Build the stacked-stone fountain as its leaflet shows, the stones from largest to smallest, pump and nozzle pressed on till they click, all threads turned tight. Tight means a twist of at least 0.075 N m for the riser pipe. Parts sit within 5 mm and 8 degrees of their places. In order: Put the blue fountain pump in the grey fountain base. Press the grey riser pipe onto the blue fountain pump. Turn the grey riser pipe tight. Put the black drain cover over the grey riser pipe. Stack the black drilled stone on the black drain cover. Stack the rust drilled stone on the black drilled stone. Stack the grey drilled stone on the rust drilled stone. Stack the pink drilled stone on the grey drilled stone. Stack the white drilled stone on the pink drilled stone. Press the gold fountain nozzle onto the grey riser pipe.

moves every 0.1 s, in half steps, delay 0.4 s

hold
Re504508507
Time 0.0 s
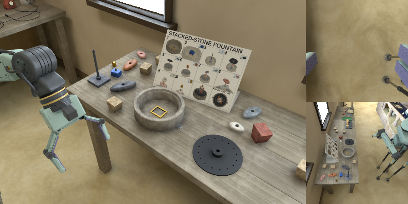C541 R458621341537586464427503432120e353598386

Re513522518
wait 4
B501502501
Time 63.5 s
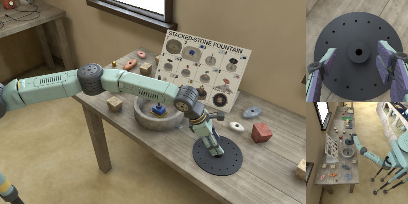C541 R561678396554584492486500401066e443629432

R513534493500490500500
R506530497
R501516499
hold
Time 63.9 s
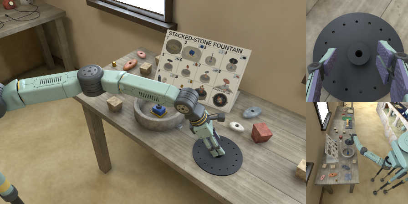C541 R563682395554584495490500401066e444631428

hold
R499500501500500500460
R500502500500500500460
R500500500500500500460
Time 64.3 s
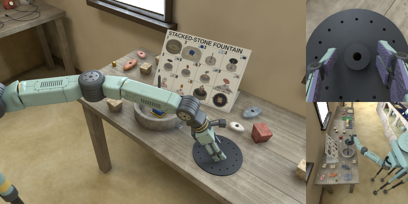C541 R564686394555584496492500400066e445633426

R500500500500500500460
R500500500500500500460
R500500500500500500460
R500500500500500500490
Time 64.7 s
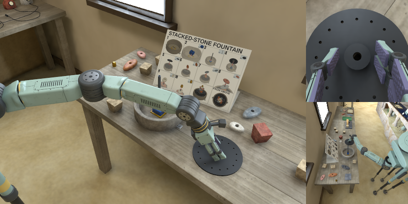C541 R564686394555584496492500400051e445633426

R500500500500500500490
R500500500500500500490
hold
hold
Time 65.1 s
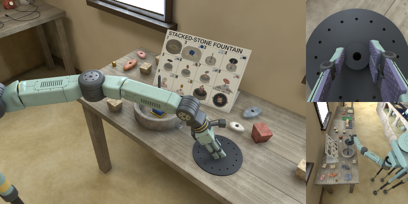C541 R564686394555584496492500400040e445633426

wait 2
R500478500
R499452501
R492424509
R480410517500498500500
R466414534e479460558
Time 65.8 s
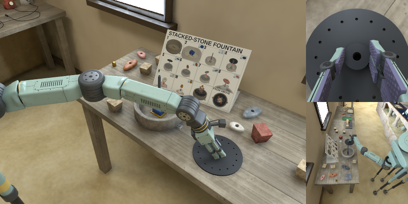C541 R564685394555584496492500400040e445632426

R452424549500496500500
R447432554499496501500
R445430553500496503500
R444432554500496503500
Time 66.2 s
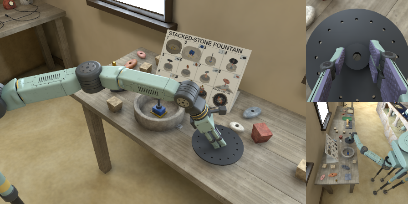C541 R559667398555584496493500400040e442623434

R445432556500496500500
R444430557500496500500
R445430556499496501500
R445430556499496501500
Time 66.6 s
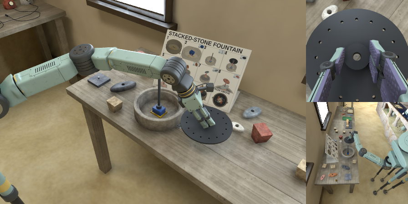C541 R547652410555584498496500400040e433615450

R445432556500496500500
R443436556501494501500
R438442560
R434460564499496501500
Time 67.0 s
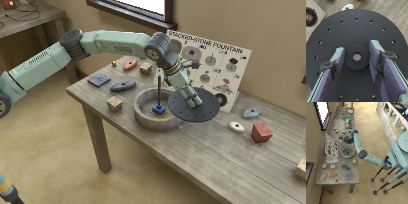C541 R535637422555584499499500400040e423607462

R430478572499494501500
R429492573500494500500
R434500567500494500500
R448512553
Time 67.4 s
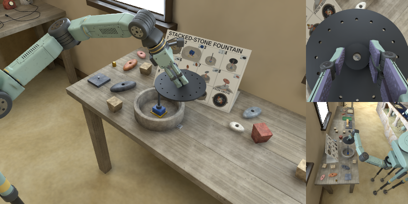C541 R522625435555584501502500400040e411601471

R468520533499498501500
R485516516
hold
R499498501
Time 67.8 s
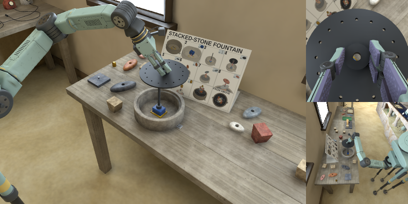C541 R508625449555584504506500400040e396601481

hold
hold
hold
R500512500
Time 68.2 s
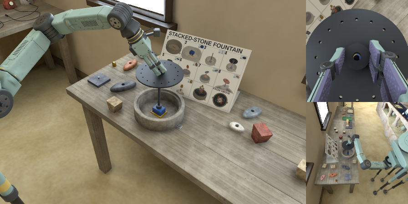C541 R506627451554584504507500400040e393602483

R500524500500498500500
R500530500
R499532499e500520508
R497546500
R499564501
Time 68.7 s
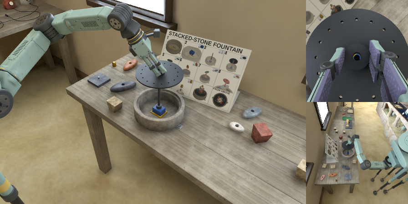C541 R506630451554584504507500400040e393603484

R500576500
R500582500
R500582500
R499582501
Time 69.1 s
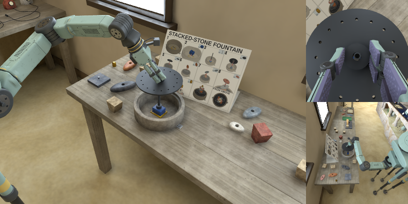C541 R506640451554584504508500400040e393608486

R497574500
R500562500
R500542500
R499528499
